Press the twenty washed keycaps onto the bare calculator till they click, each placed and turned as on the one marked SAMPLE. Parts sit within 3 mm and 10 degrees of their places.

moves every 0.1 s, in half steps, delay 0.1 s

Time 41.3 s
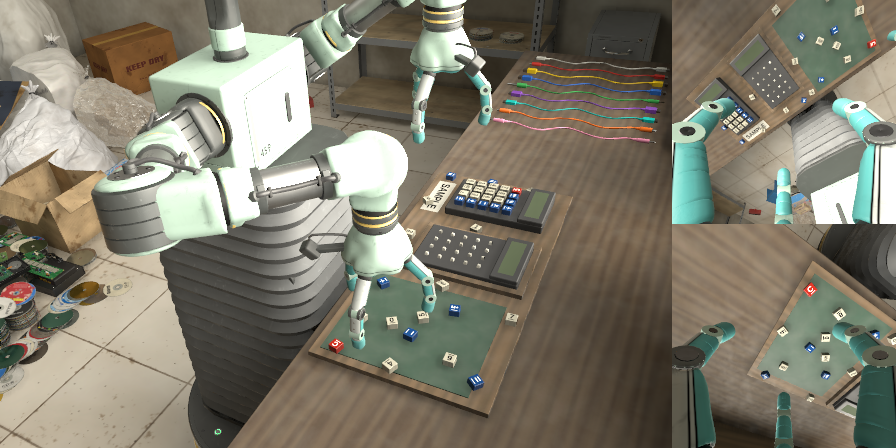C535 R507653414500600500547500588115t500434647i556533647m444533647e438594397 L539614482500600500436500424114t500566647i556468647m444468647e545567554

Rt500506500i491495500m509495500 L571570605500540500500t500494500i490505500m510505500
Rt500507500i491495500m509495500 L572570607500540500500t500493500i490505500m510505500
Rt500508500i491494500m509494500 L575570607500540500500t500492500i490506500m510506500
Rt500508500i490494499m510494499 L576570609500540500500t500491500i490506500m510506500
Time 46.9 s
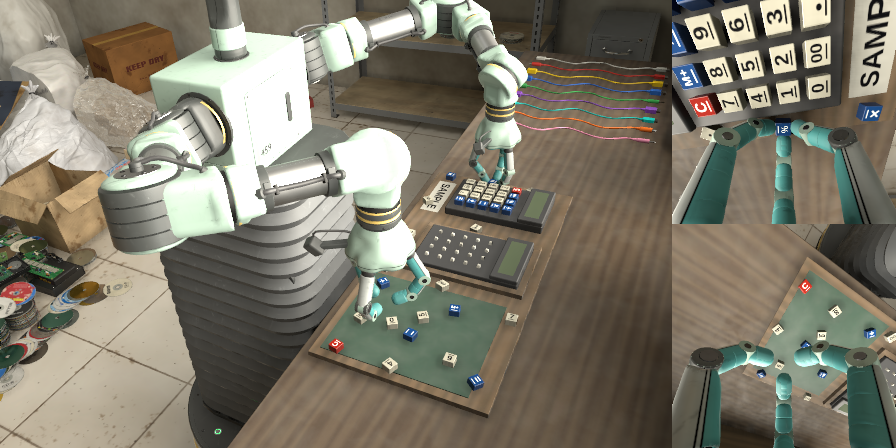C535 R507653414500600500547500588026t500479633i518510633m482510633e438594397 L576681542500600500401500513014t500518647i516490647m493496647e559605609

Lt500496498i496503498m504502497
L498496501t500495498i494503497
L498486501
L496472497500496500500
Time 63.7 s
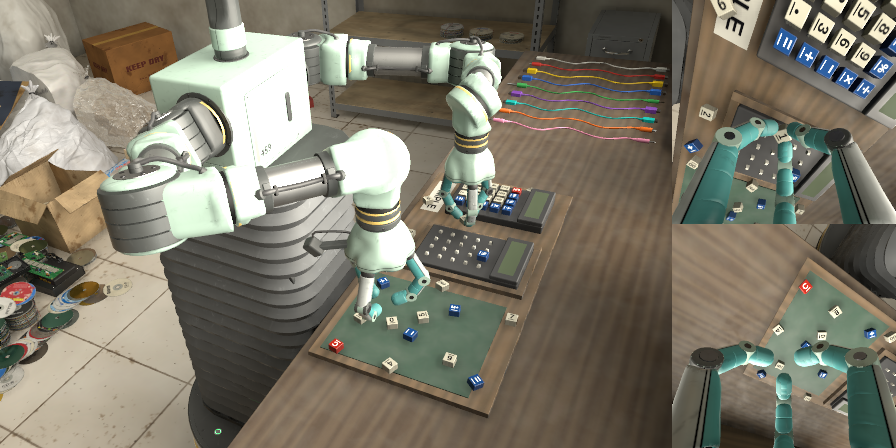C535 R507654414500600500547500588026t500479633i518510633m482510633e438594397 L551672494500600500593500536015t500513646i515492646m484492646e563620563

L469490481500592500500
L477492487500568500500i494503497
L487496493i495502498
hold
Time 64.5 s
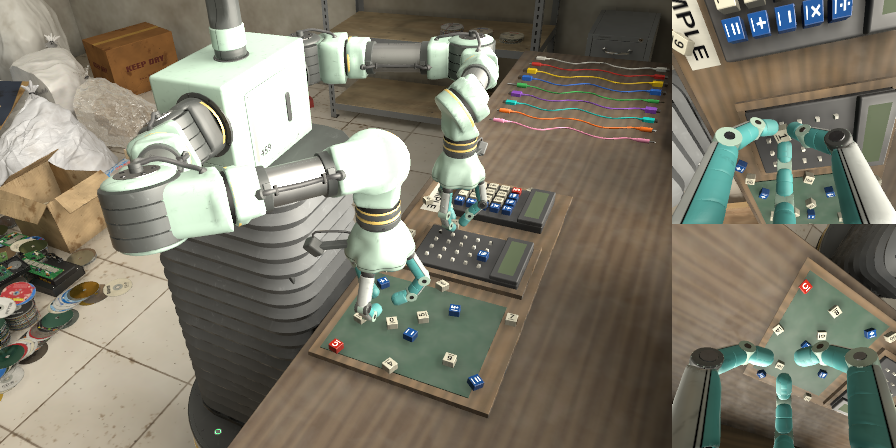C535 R507654414500600500547500588026t500479633i518510633m482510633e438594397 L546672491500600500599501486016t500513646i515492646m484492646e562616559

L497498504499510498500
L496498502499522498500t500498499m505502498
L496498502499530498500
L496500502500532500500
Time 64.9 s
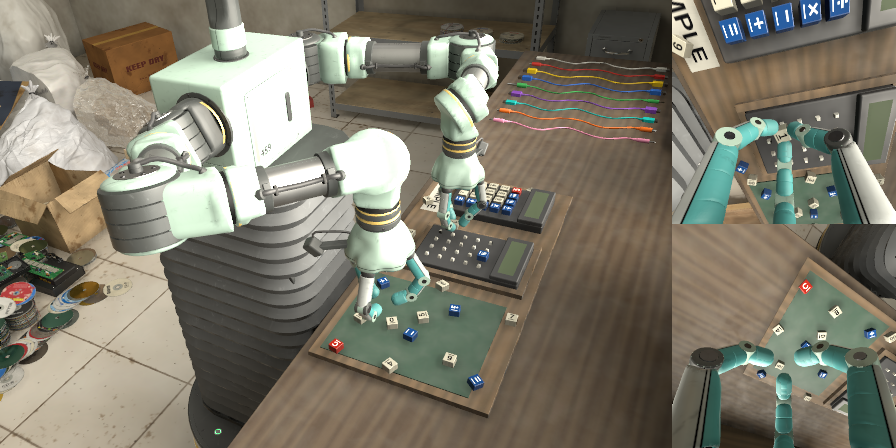C535 R506654414500600500547500588026t500479633i518510633m482510633e438594397 L546672491500600500598500480016t500513646i515493646m484492646e562616559

L496506502
L499512503500512500500
L499518503
L499518503t500499500i496501499m504501499
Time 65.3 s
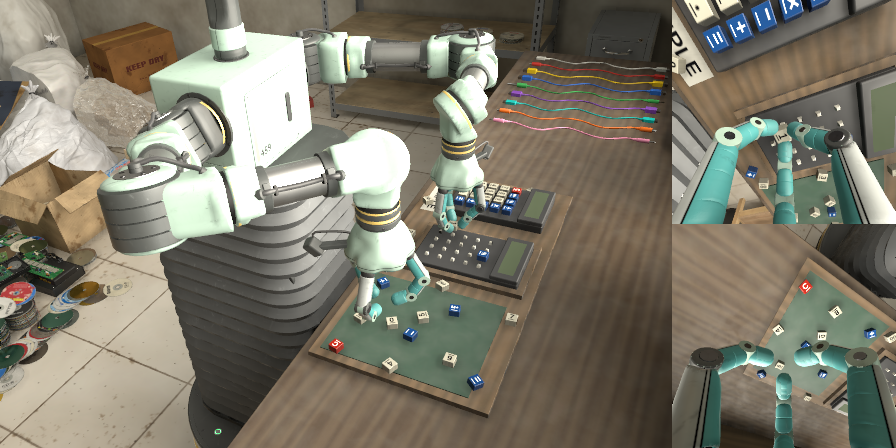C535 R506654414500600500547500588026t500479633i518510633m482510633e438594397 L546673490500600500595500468015t500513646i515492646m484492646e562616559

L499514503i499500500m501500500
Lt500501500i501500500m499500500
Lt500502500i502499500m498499500
Lt500504500i503498500m497498500
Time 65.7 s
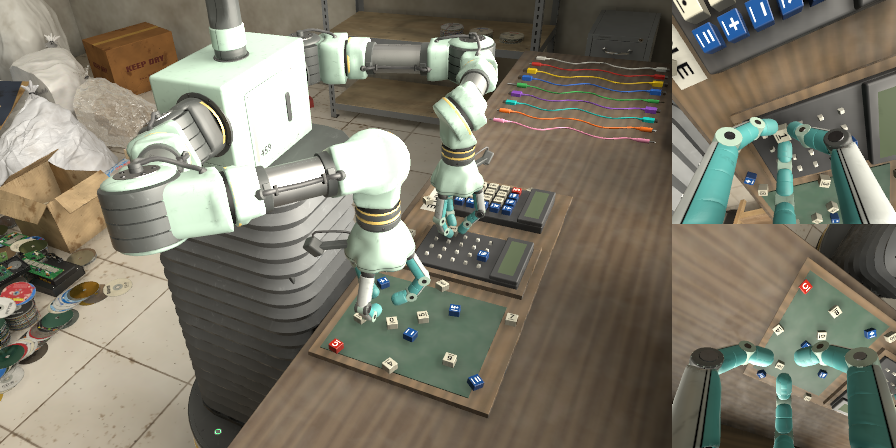C535 R507654414500600500547500588026t500479633i518510633m482510633e438594397 L546676490500600500595500468018t500514646i516492646m483492647e562618559

Lt500504500i503498500m497498500
Lt500505500i502499500m498499500
Lt500504500i500499500m500499500
Lt500504500i500499500
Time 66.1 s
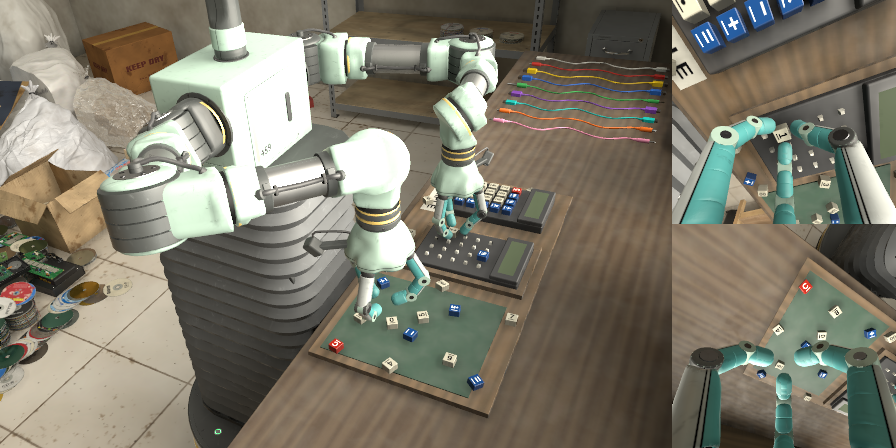C535 R506654414500600500547500588026t500479633i518510633m482510633e438594397 L546676490500600500595500468025t500519646i519490646m481490647e562618559

hold
hold
hold
L499486503
L498476508
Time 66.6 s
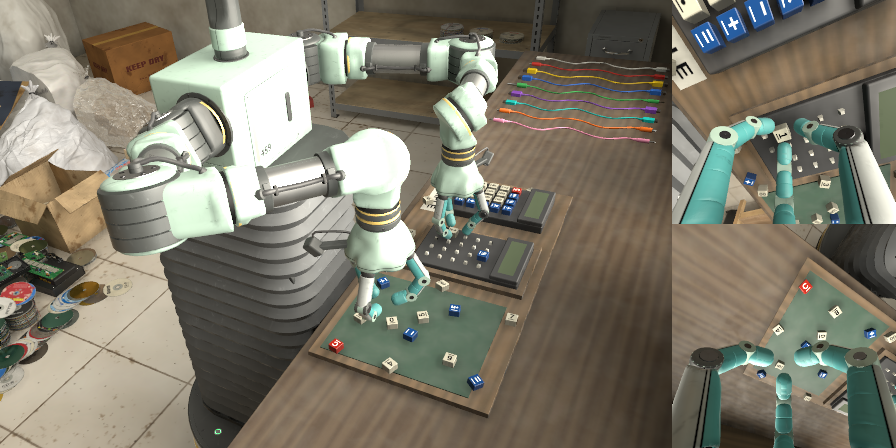C535 R506654414500600500547500588026t500479633i518510633m482510633e438594397 L546676490500600500595500468027t500522646i519490646m481490647e562617559

L494478526
L487488555500496500500
L481500586500494500500
L476504611498490501500e513522595
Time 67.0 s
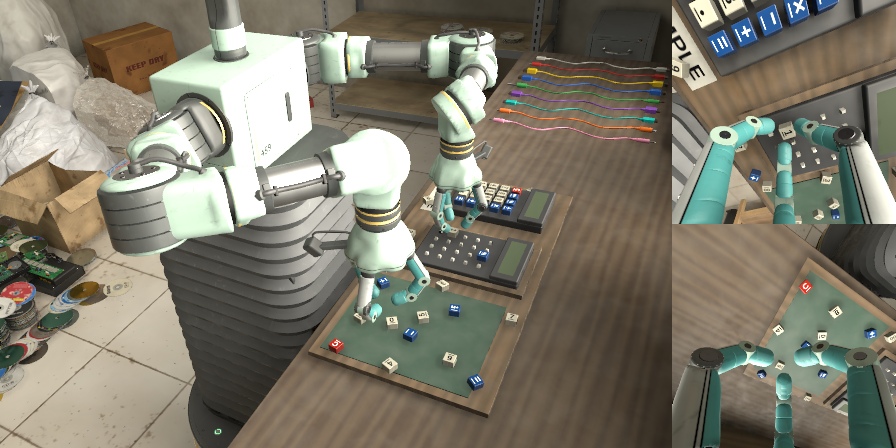C535 R506654414500600500547500588026t500479633i518510633m482510633e438594397 L545673495500600500595500469027t500522646i519490646m481490647e563616565

L473506626498490501500
L472506632500488500500
L470508633500488500500
L472510625501490502500
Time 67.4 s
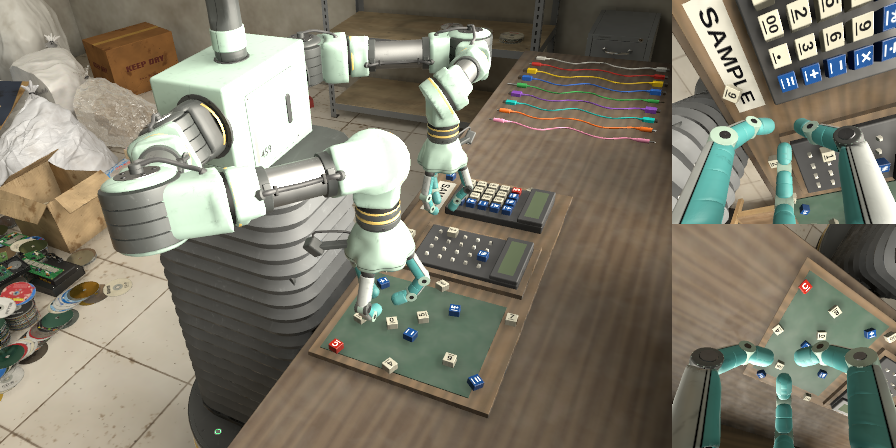C535 R507653414500600500547500588026t500479633i518510633m482510633e438595397 L541674515500600499597499474027t500522646i519490646m481490647e564620583

L479510591501492502500
L488506552
hold
hold
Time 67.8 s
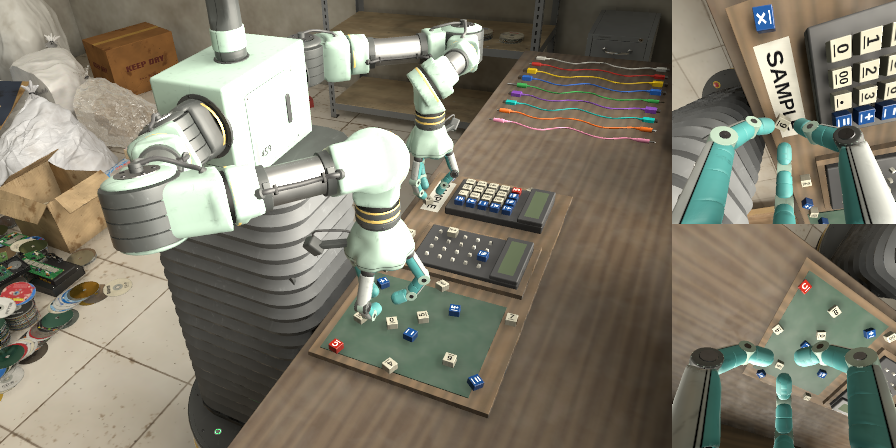C535 R507653415500600500547500588026t500479633i518510633m482510633e438595397 L538676528500600499598500479027t500522646i519490646m481490647e563621594

L498500501
hold
hold
hold
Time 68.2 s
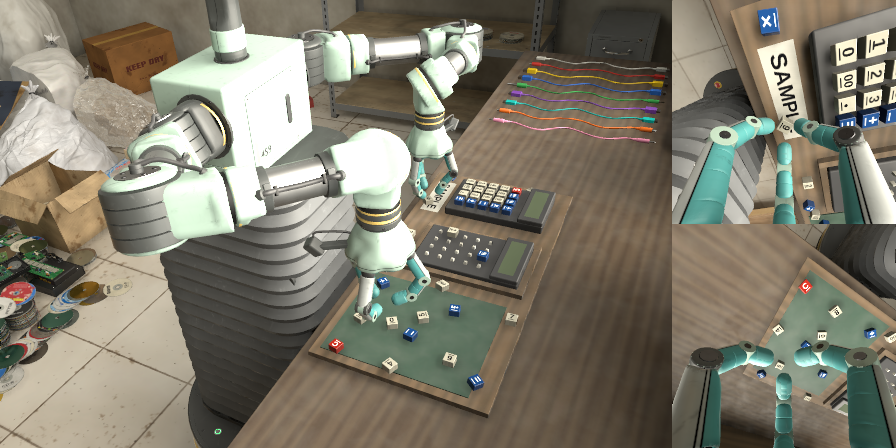C535 R507653414500600500547500588026t500479633i518510633m482510633e438595397 L538676529500600500598500479027t500522646i519490646m481490647e563621594

hold
hold
hold
L497498499
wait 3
L498508501
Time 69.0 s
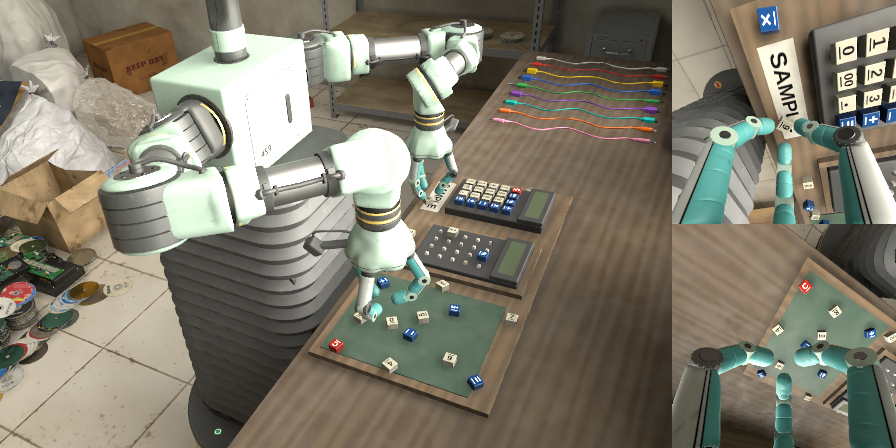C535 R507653414500600500547500588026t500479633i518510633m482510633e438595397 L538676528500600500598500479027t500522646i519490646m481490647e563621594

L496518502
L496526502
L496524502t500497500i496502500m504502500
L498516501t500496500m505502500
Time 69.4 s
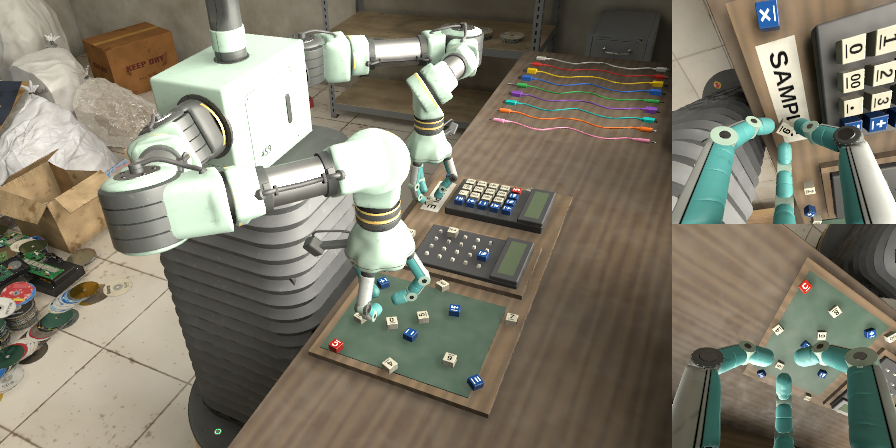C535 R507653414500600500547500588026t500479633i518510633m482510633e438595397 L537680528500600500598500479024t500520646i517490647m482490647e563624594

Li496502500m505502500
Lt500496500i496502500m505503500
L498498501502498499500t500501500i496502500m500501499
Li496502500
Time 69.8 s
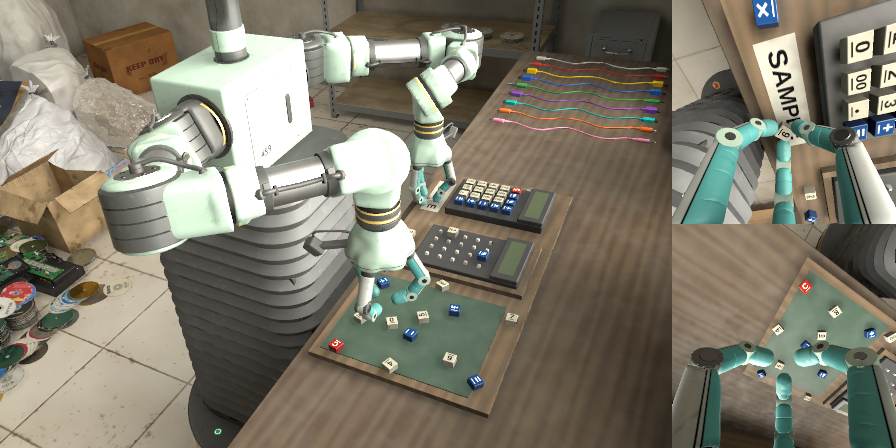C535 R507653414500600500547500588026t500479633i518510633m482510633e438595397 L537681528500600500598500479018t500518647i514492647m485491647e563624593

Lt500499499i499501499m503502498
Lt500494498i496502497m508504497
Li497502498
L499488503m506504498
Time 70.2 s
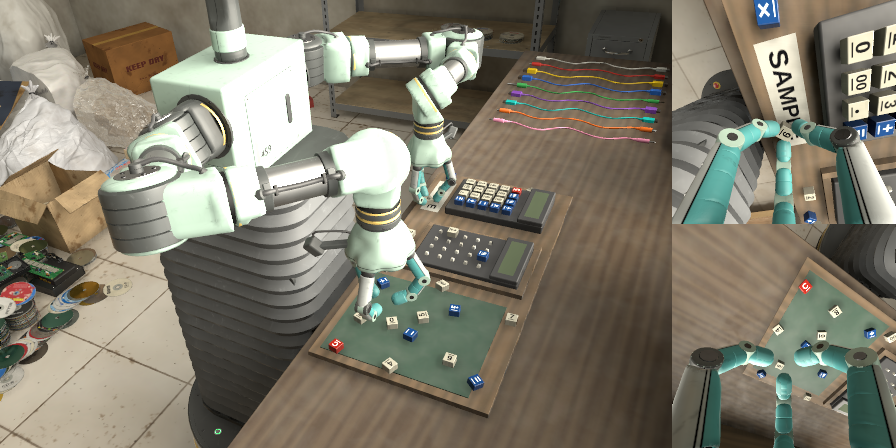C535 R507654414500600500547500588026t500479633i518510633m482510633e438595397 L537681528500600500598500480016t500518646i513493646m487491646e563624593

L499474498m505505498
L504454475500490500500i496502498
L510442444500478500500
L519448405499462498500
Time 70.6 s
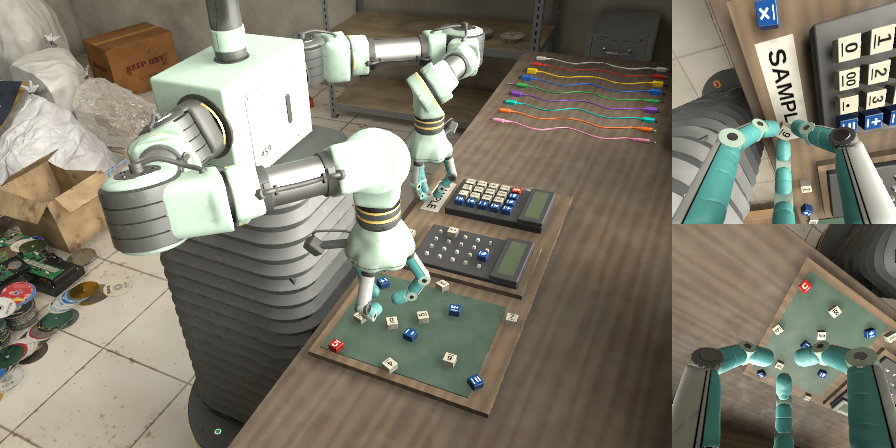C535 R507653415500600500547500588026t500479633i518510633m482510633e438595397 L538675525500600500599500484016t500518646i513493646m486491647e564621589

L525464379500452500500
L528480364500444500500
L530490356498442501500
L530496356497442499500
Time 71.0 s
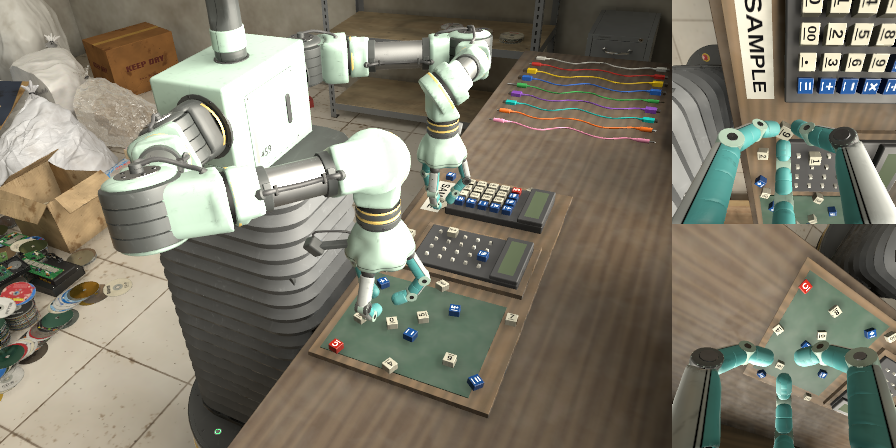C535 R507654414500600500547500588026t500479633i518510633m482510633e438595397 L543671504500600501599500513016t500518646i512493646m486491647e564619570

L530502356499442498500t500495498i496502498m506506497
L530502358499442498500t500494498i495503498m507506496
L529500366499444498500m507507496
L520500403499460498500
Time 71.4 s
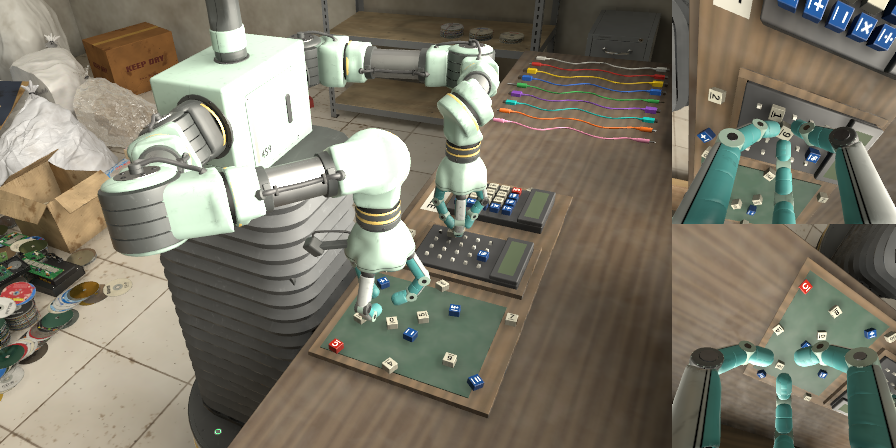C535 R506654414500600500547500588026t500479633i518510633m482510633e438595397 L548671480500600501590500544016t500518647i512493646m486492647e559620549

L512500448
L505502484
hold
L499498503497498499500
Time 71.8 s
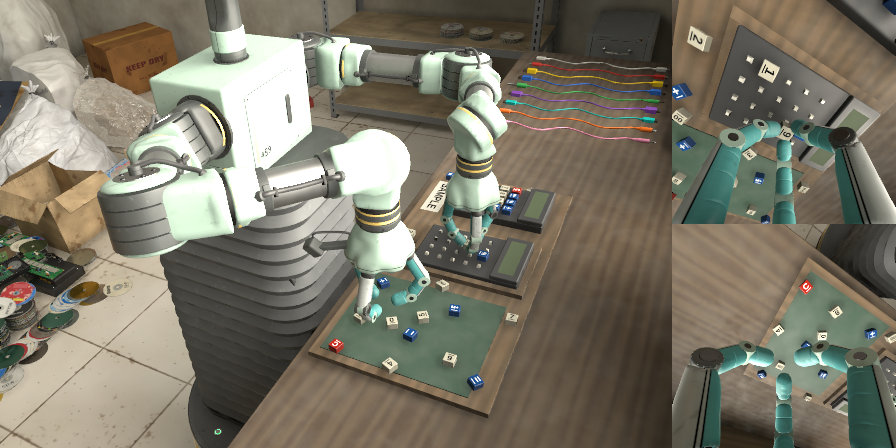C535 R507653414500600500547500588026t500479633i518510633m482510633e438595397 L550672474500600501585500552016t500518647i512494646m486492647e557620543

hold
hold
L499498503
hold
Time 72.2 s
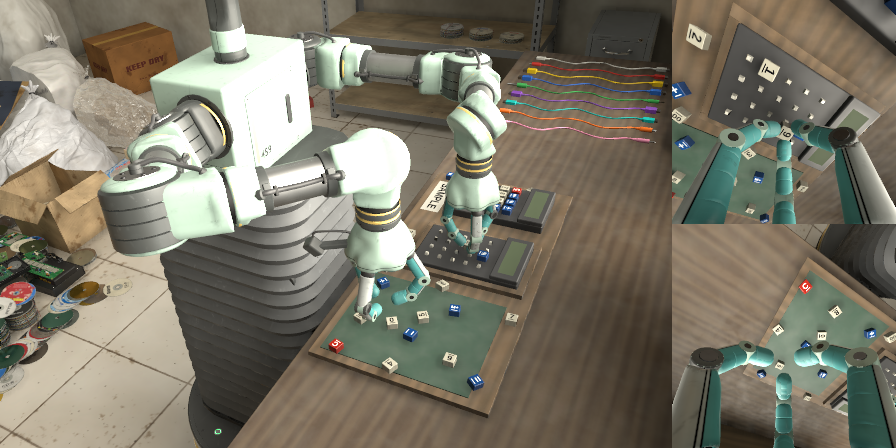C535 R506654414500600500547500588026t500479633i518510633m482510633e438595397 L550672473500600500585500553016t500518647i512494646m486492647e557620543

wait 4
L498498505
hold
hold
hold
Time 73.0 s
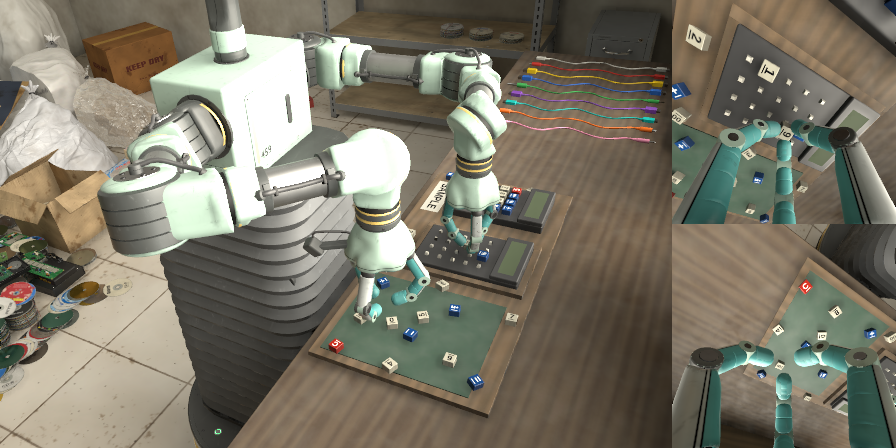C535 R506654414500600500547500588026t500479633i518510633m482510633e438595397 L550672474500600500585500553016t500518647i512494646m486492647e557620544

hold
L501504502500498500500
L501512502500496500500
L501518502
L501518502500496500500t500495498i498502499m505505498
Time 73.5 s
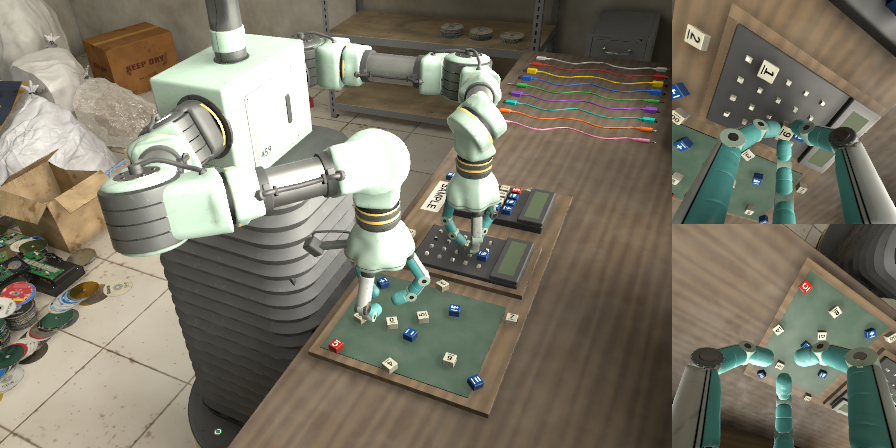C535 R506654414500600500547500588026t500479633i518510633m482510633e438595397 L550674474500600500584500554016t500518647i512494646m486492647e557621543

Lt500498499i499501499m502502499
L499504503t500501500i501500500m499500500
Lt500502500i502499500m498499500
Lt500503500i503498500m497498500
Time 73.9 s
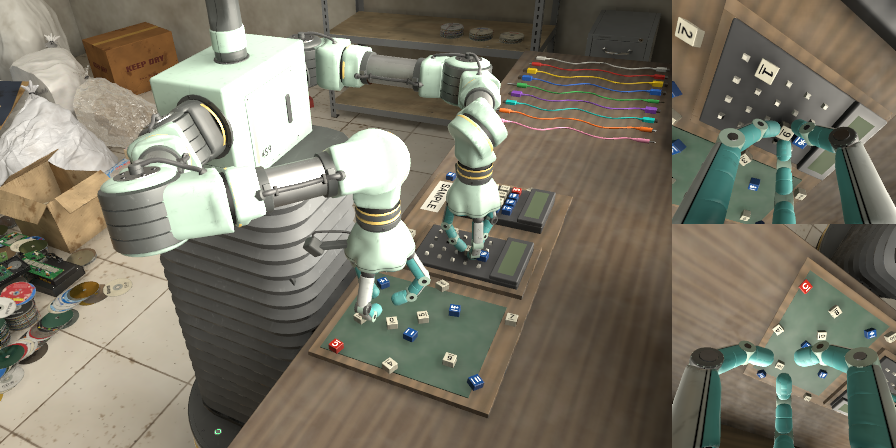C535 R506654414500600500547500588026t500479633i518510633m482510633e438595397 L550675473500600500584500555019t500520647i513493646m485491647e557622543

L499498503t500503500i503498500
Lm498499500
Lt500501500i503498500m498499499
Lt500499499i503498500
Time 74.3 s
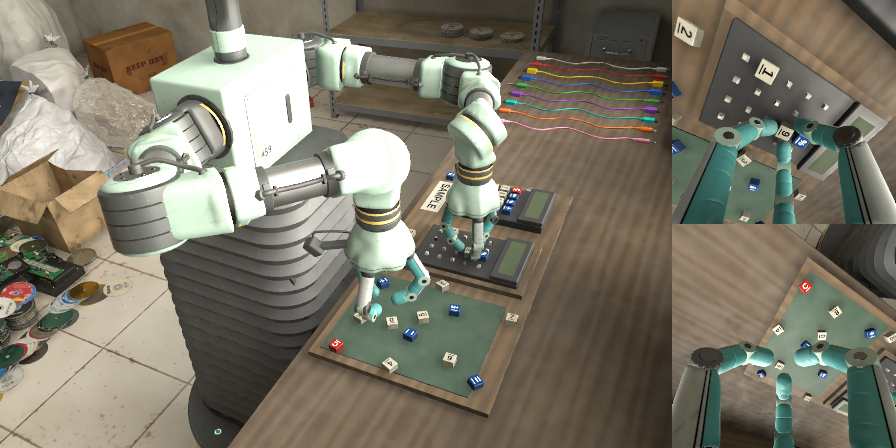C535 R507654414500600500547500588026t500479633i518510633m482510633e438595397 L550675473500600500584500555025t500522647i517491646m482489647e557622543

hold
Lt500499500
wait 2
L499486503
L499476507
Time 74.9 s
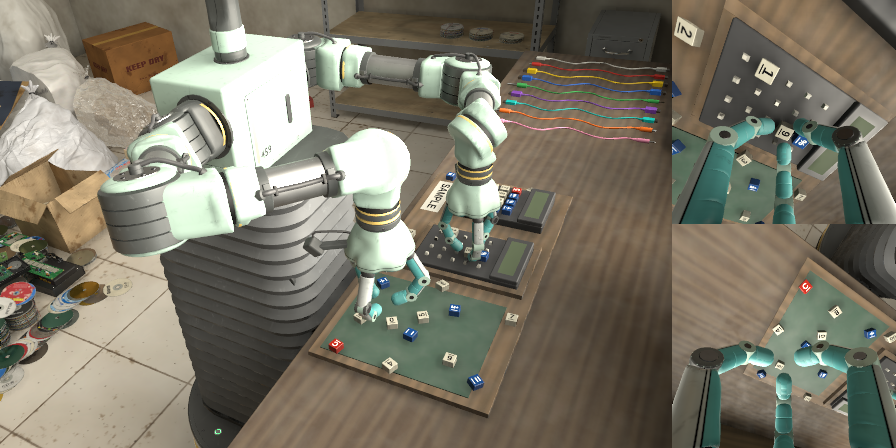C535 R506654414500600500547500588026t500479633i518510633m482510633e438595397 L550675473500600500584500555027t500521647i519490646m481489646e557622543

L501472527498498501500
L502476554498494501500
L504482587500488500500
L505486609500486500500
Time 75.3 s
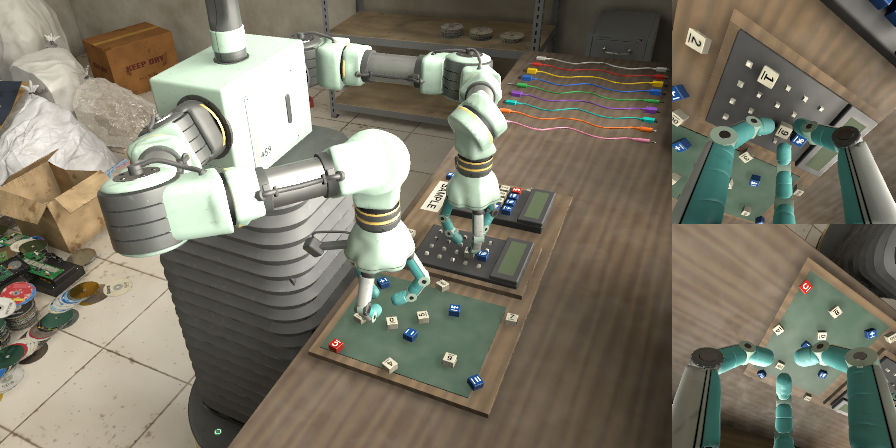C535 R506654414500600500547500588026t500479633i518510633m482510633e438595397 L550672480500600500582500557027t500521647i519490646m481489646e559621550

L506488624500484500500e527514608
L507490629500484500500
L507492630500482500500
L506496631500482500500
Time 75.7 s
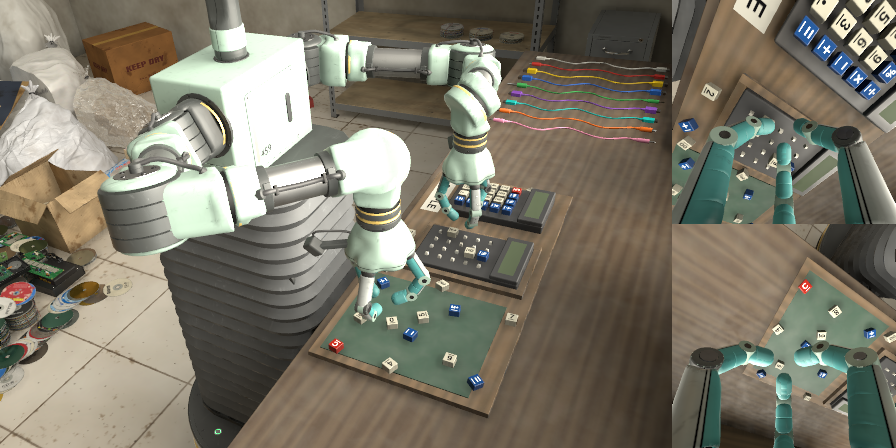C535 R507653414500600500547500588026t500479633i518510633m482510633e438594397 L552670497500600499577500563027t500521647i519490646m481489646e564622568

L506496631501482502500
L506498631501484502500
L506500631501484502500
L507502629500482500500
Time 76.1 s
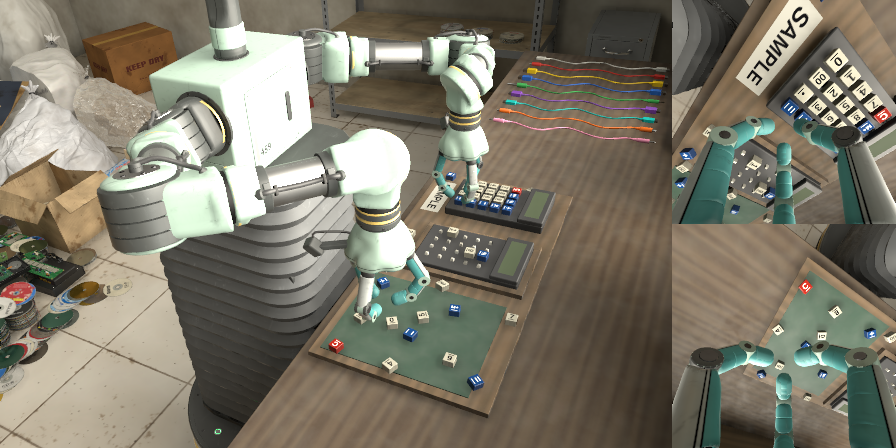C535 R507654414500600500547500588026t500479633i518510633m482510633e438594397 L553670521500600499570501571027t500521647i519490646m481489646e564624589

L507504629502482499500
L507508629502482499500
L507520629503484501500
L505534622501484502500
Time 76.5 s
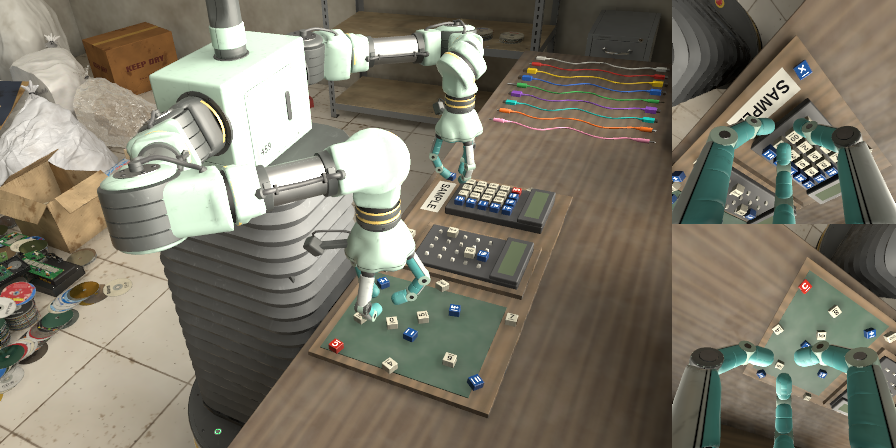C535 R507653414500600500547500588026t500479633i518510633m482510633e438594397 L554672541500600499562500578027t500521647i519490646m481489646e559625611

L503532589
L500522550500494500500
L499508519
hold
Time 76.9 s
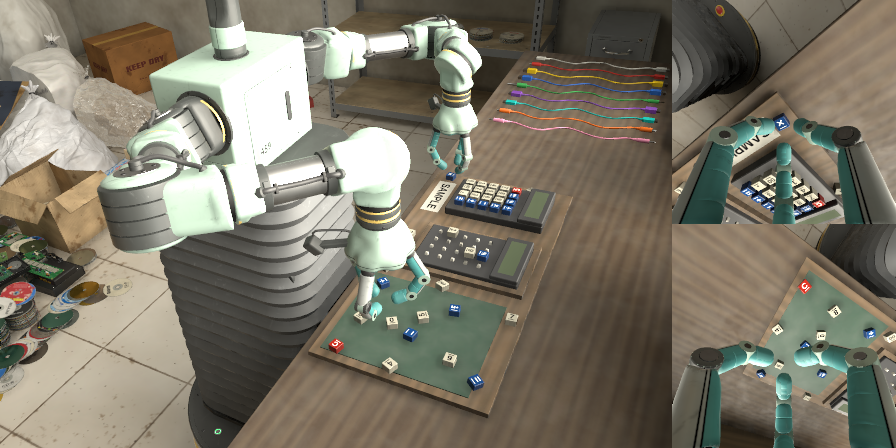C535 R507653415500600500547500588026t500479633i518510633m482510633e438594397 L555676552500600499559501581027t500521647i519490646m481489646e553626622

hold
hold
hold
hold
hold
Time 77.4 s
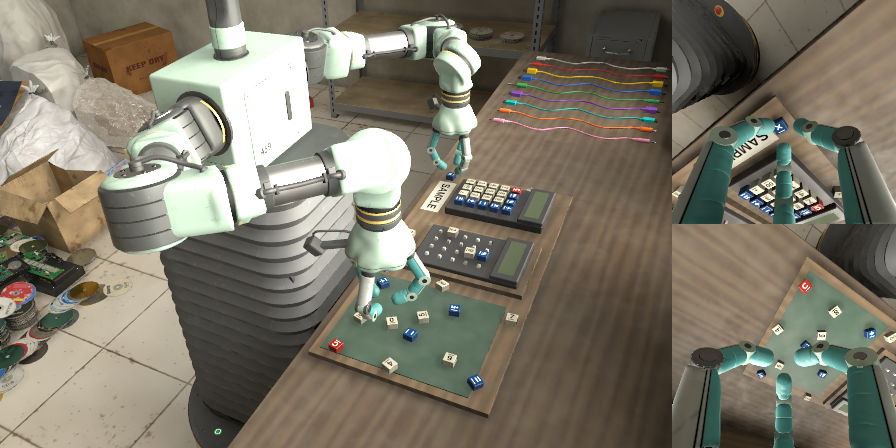C535 R507653415500600500547500588026t500479633i518510633m482510633e438594397 L555676553500600500559500581027t500521647i519490646m481489646e553626623

L499498498
hold
hold
L497498499
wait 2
L496508500500498500500
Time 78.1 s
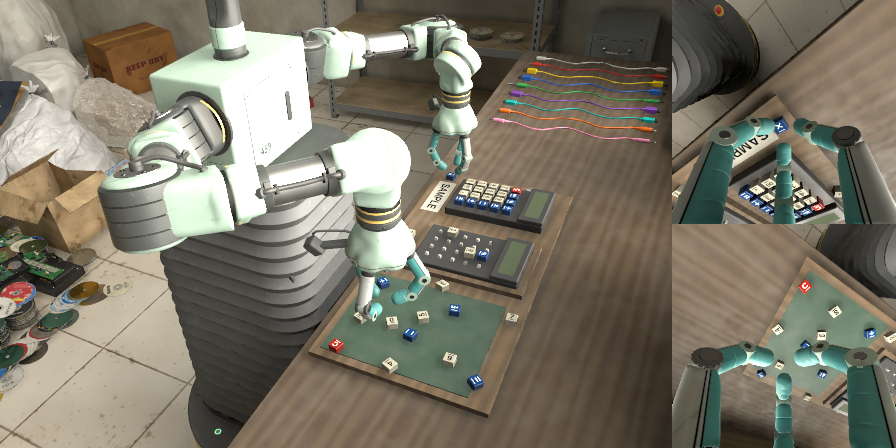C535 R507653414500600500547500588026t500479633i518510633m482510633e438594397 L555676552500600500559500581027t500521647i519490646m481489646e553626622

L494518501
L494524501
L496522500t500496500i497501500m503502500
Lt500495500i496502500m504502500
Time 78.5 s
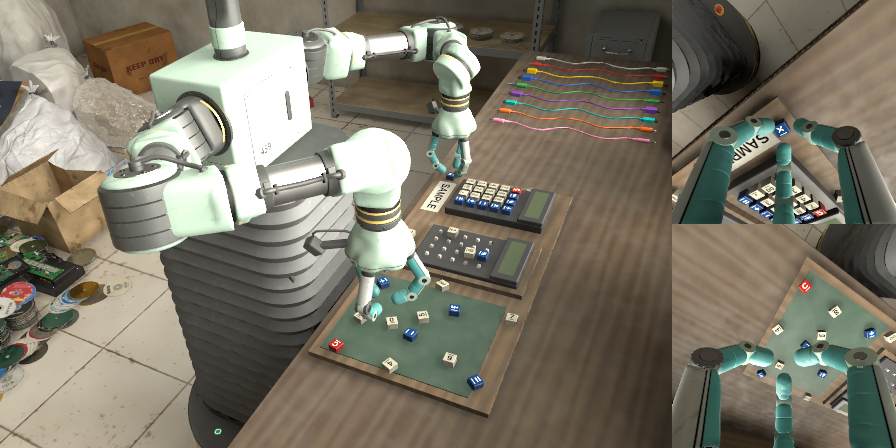C535 R507653414500600500547500588026t500479633i518510633m482510633e438594397 L554680552500600500558500582026t500520647i518490646m482489646e553628622

L498506501t500495500m504502500
Lt500495500i496502500m504503500
L498500501t500495500i500499500m499500500
Lt500495500i501499500m499500500
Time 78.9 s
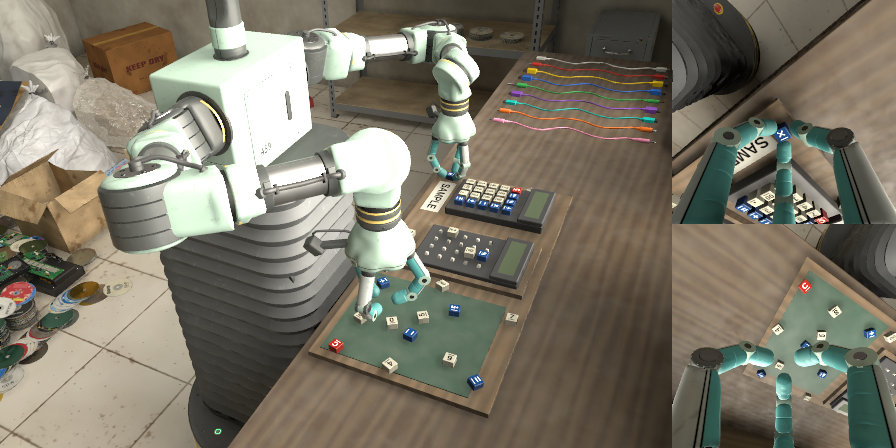C535 R507653414500600500547500588026t500479633i518510633m482510633e438594397 L554681552500600500558500582018t500515647i516492647m484491647e553629622

Lt500499500i499500500m502500500
Lt500498498i494504497m507504497
L498496501t500496497i491505496m509505496
L498486501
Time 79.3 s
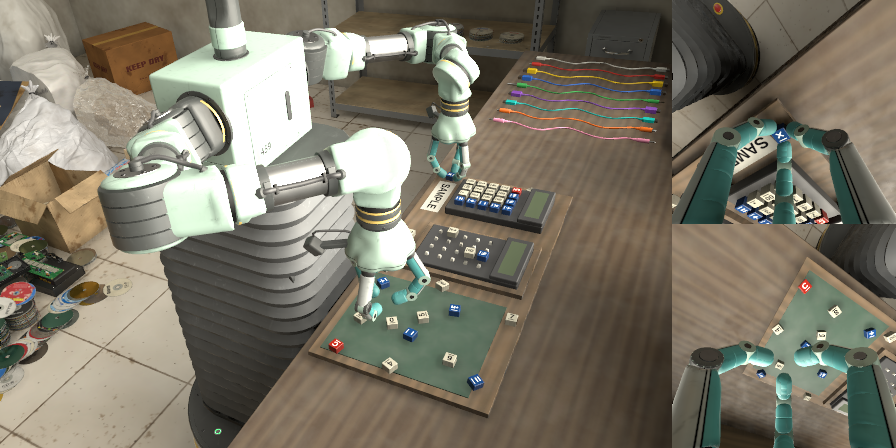C535 R507653414500600500547500588026t500479633i518510633m482510633e438594397 L554681552500600500558500582015t500512646i515492646m485492647e553629622

L496472497500502500500i493503497m508503497
L496456480500520500500
L495446457500542500500
L494454430500572500500
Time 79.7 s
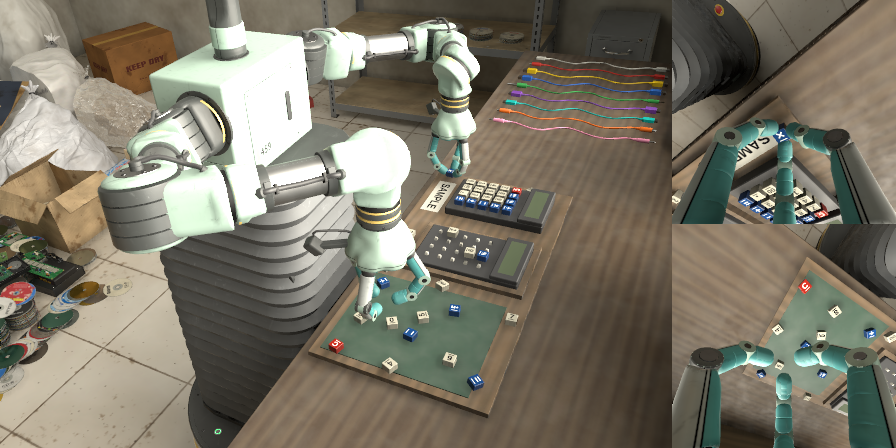C535 R507653415500600500547500588026t500479633i518510633m482510633e438594397 L554677551500600500562500579014t500512646i515492646m485493647e555626619

L490468410500592500500
L487482398500604500500
L487488393500610500500
L489492392499612498500
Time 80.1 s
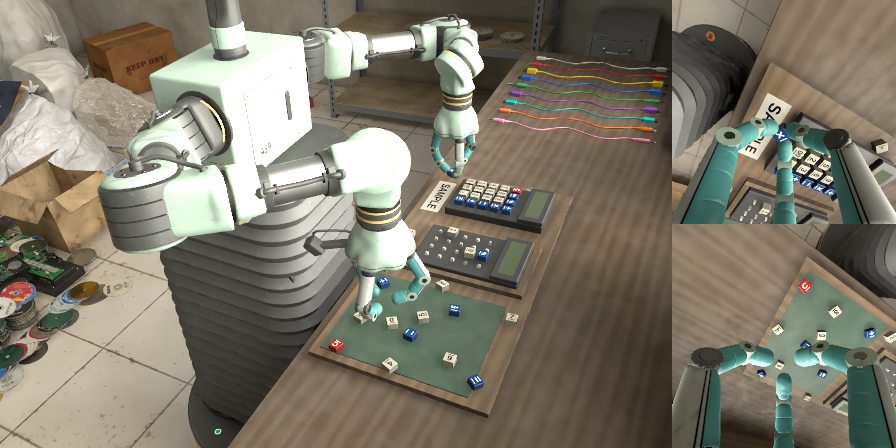C535 R507654414500600500547500588026t500479633i518510633m482510633e438594397 L553672536499600500592501539014t500512646i515492646m485493647e561622603

L489492392499612498500
L487494393499612498500
L486494391500612500500
L486496391498612501500
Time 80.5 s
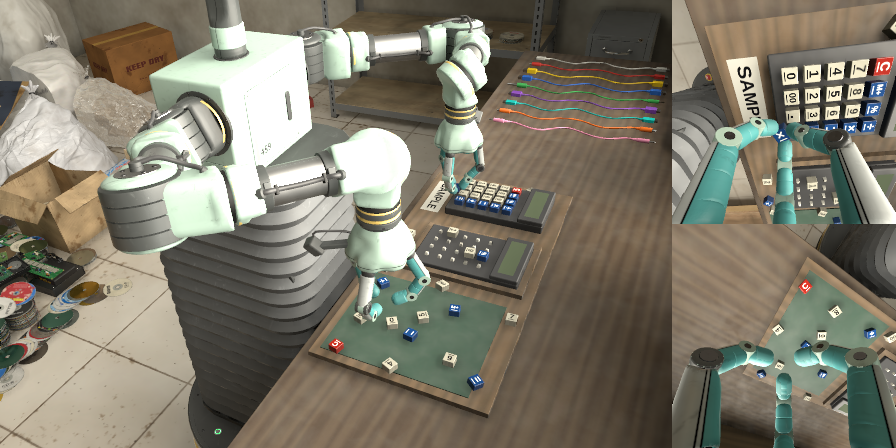C535 R507653414500600500547500588026t500479633i518510633m482510633e438594397 L551671516500600501595500470014t500512646i515492646m485493647e564617585

L489496392498612501500
L489498392498612501500
L490500394497612499500
L487502393497612499500
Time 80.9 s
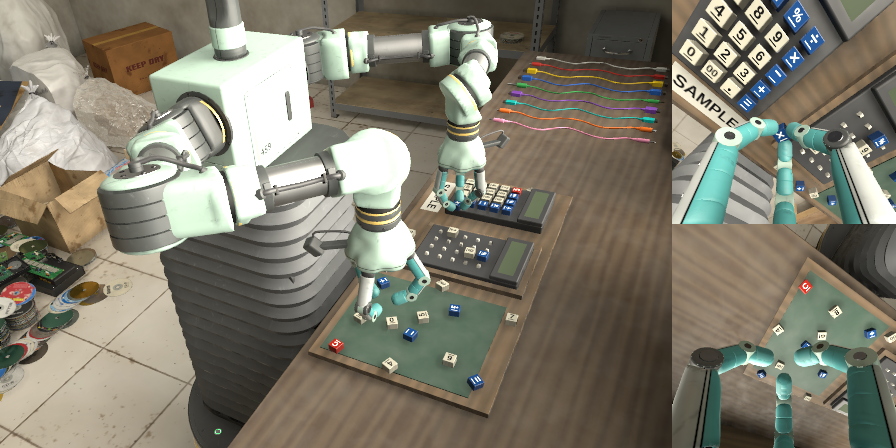C535 R507654414500600500547500588026t500479633i518510633m482510633e438594397 L550671501499600501566501425014t500512646i515492646m485493647e563612567

L488502395497612499500
L487502393499612498500
L490500394499612498500
L490498394500614500500
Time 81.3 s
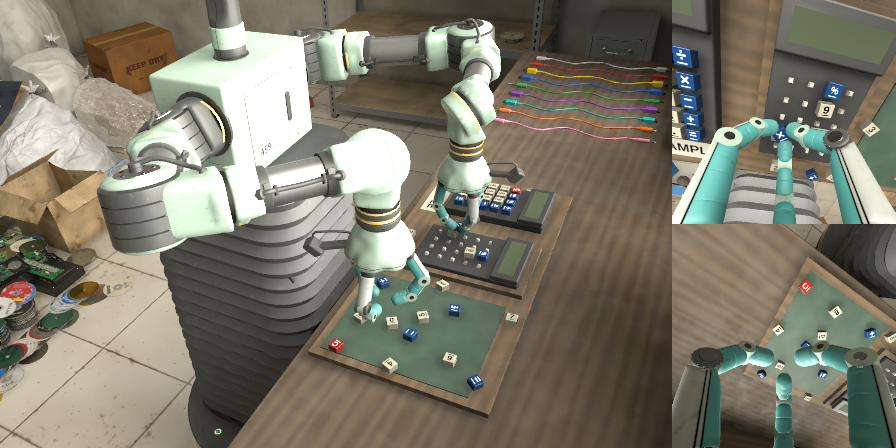C535 R506654414500600500547500588026t500479633i518510633m482510633e438594397 L548672483500600501509501400014t500512646i515492646m485493647e559608550

L489494401498608501500
L492494427498578501500
L495498462497544499500
hold
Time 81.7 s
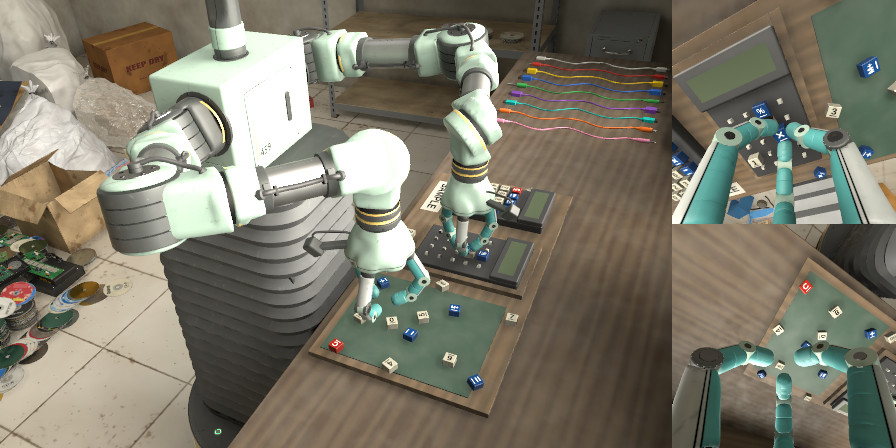C535 R506654414500600500547500588026t500479633i518510633m482510633e438594397 L547672468500600501457501410014t500512646i515492646m485493647e553605537

Lt500497499i492502497m509502496
hold
L497498504
hold
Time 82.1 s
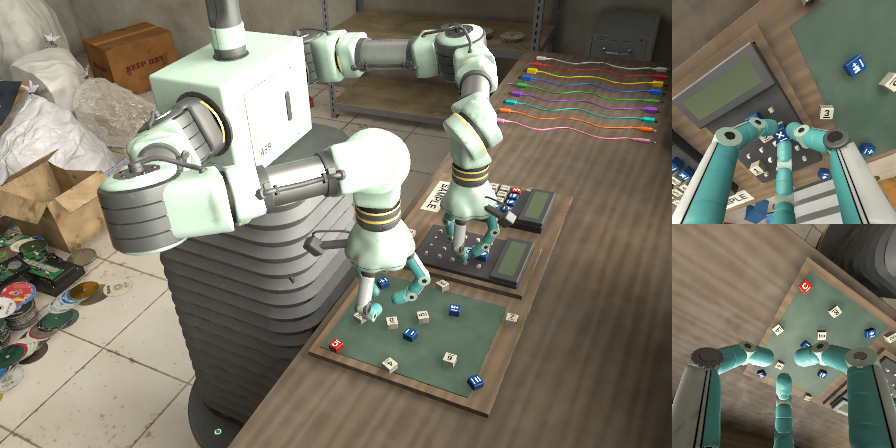C535 R507653414500600500547500588026t500479633i518510633m482510633e438594397 L547672467500600500453500412014t500511646i515492646m486492646e553605537

hold
hold
hold
hold
hold
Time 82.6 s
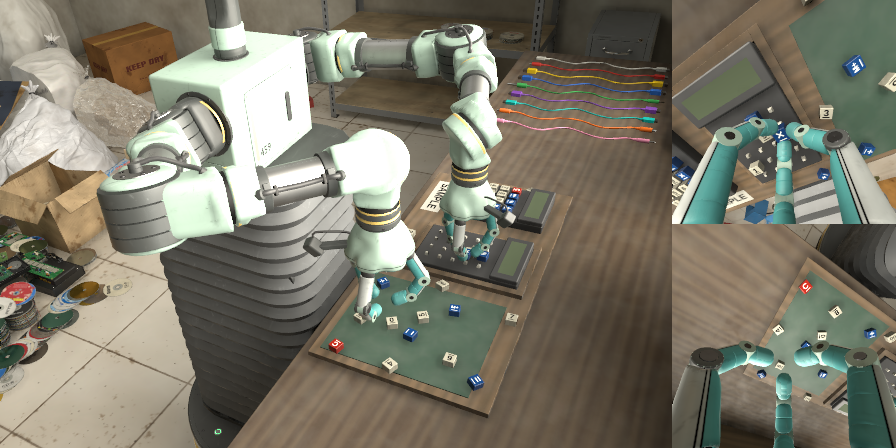C535 R506654414500600500547500588026t500479633i518510633m482510633e438594397 L547672467500600500453500412014t500511646i515492646m486492646e553606537

L500498504
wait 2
L498504505
L499512507500498500500
L499518507
L498518505t500498499i494501497m506502497
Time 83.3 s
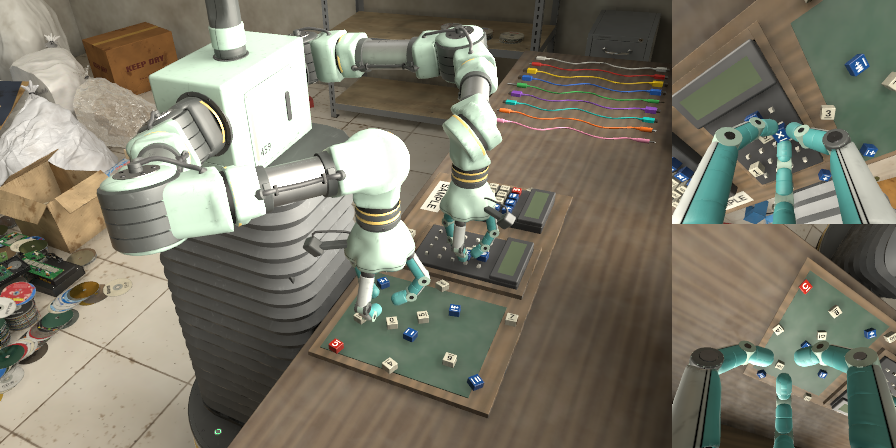C535 R506654414500600500547500588026t500479633i518510633m482510633e438594397 L547674467500600500454500411014t500511646i515492646m486492646e554607537

L498512505t500499500i498500499m502501499
Lt500501500i501500500m499500500
Lt500502500i502499500m498499500
Lt500504500i503498500m497498500
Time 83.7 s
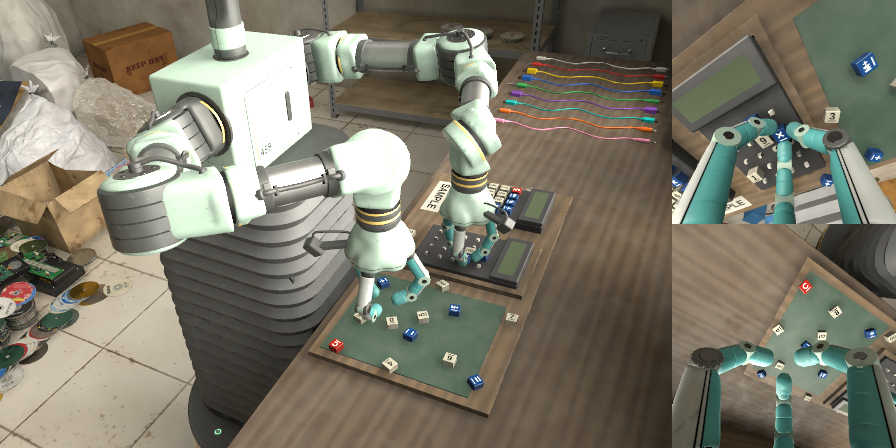C535 R506654414500600500547500588026t500479633i518510633m482510633e438594397 L547675468500600500454500411017t500513646i517492646m484492647e554608538

Lt500505500i504498500m497497500
Lt500507500i503498500
Li501499500m499499500
Lt500504500i499500500
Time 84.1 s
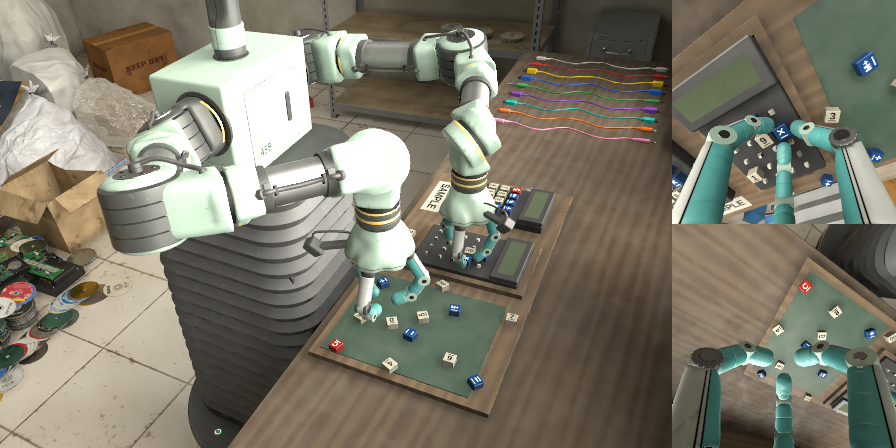C535 R506654414500600500547500588026t500479633i518510633m482510633e438594397 L547675468500600500454500411026t500519646i520490646m481489647e554608538

hold
hold
hold
L499486503i500499500
L501476506
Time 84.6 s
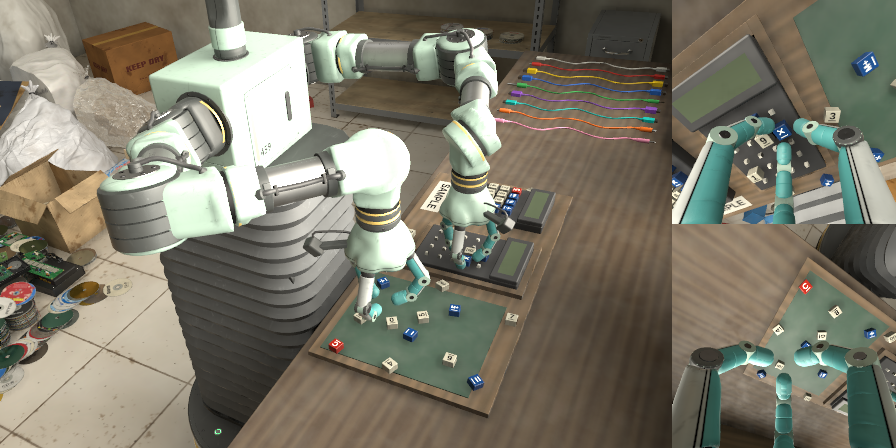C535 R507654414500600500547500588026t500479633i518510633m482510633e438594397 L547675468500600500454500411027t500521646i519490646m481489647e554608538

L514476522500502500500e507494517
L531484544500506500500e517500536
L553494571500510500500
L570494590498514501500
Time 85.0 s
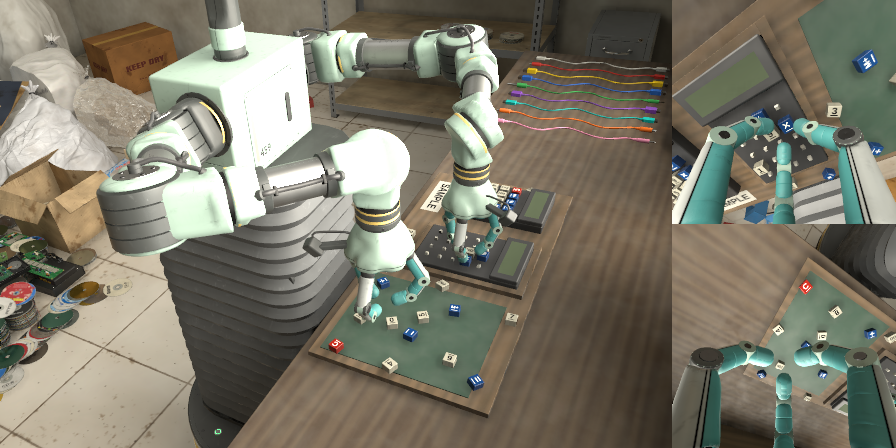C535 R506654414500600500547500588026t500479633i518510633m482510633e438595397 L550673471500600500452500412027t500521646i519489646m481489647e556606543

L579494603498516501500
L581494606500518500500
L582494608500518500500
L581494606500518500500
